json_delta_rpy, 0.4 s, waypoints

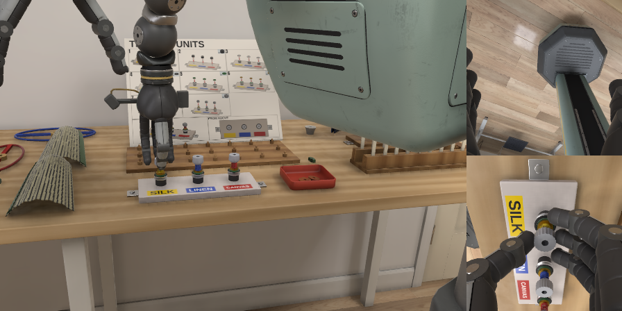R 526 36 71, -1 0 -100, 95 -32 -1, 17, tips 0 -17 144, 23 13 146, 0 17 147, -23 13 145. L 360 246 282, 0 0 -100, 0 -100 0, 126, tips 0 76 145, 23 -74 147, 0 -74 147, -23 -74 147. Base. Camera -178 380 356, 76 -56 -34, -59 -81 2

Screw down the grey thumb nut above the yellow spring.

{"right": {"position": {"x": 1.4, "y": -0.5, "z": -0.1}, "rotation": {"roll": -0.1, "pitch": 0.1, "yaw": -51.3}, "grip": 0.01, "thumb": {"thumb_x": 0.0, "thumb_y": 14.5, "thumb_z": -6.0}, "index": {"index_x": 0.0, "index_y": -4.4, "index_z": -2.2}, "middle": {"middle_x": 0.0, "middle_y": -10.7, "middle_z": -3.0}, "ring": {"ring_x": 0.0, "ring_y": -4.8, "ring_z": -1.5}}, "left": {"position": {"x": 0.1, "y": -0.4, "z": -0.1}, "rotation": {"roll": 0.1, "pitch": 0.0, "yaw": 0.0}}, "base": {"forward": -0.1, "left": 0.0, "turn_left": 0.0}}
